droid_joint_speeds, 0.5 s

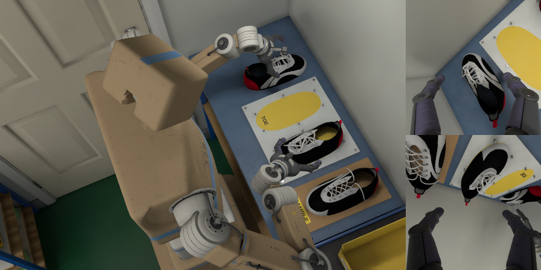R joints 52 36 -91 127 -11 -68 -7, 387 -74 194, 67 38 -64, -50 87 0, 115, tips 0 -66 146, 0 65 147. L joints 15 4 1 104 -18 -89 70, 491 293 159, 50 6 -86, -52 -77 -36, 113, tips 0 66 146, 0 -64 147. Torso joints 619. Base. Camera 51 -580 1660, 5 43 -90, 92 -37 -12

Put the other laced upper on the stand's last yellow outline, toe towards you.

[0.00, 0.00, 0.00, 0.00, 0.00, -0.01, 0.00, 0.09, 0.000, 0.000, 0.000, 0.000, 0.000, 0.000, 0.47, -0.07, 0.11, -0.73, 0.29, -0.47, 0.23, 0.10, 0.000, 0.000, 0.000, 0.000, 0.000, 0.000, 0.000, 0.000, 0.000, 0.000]
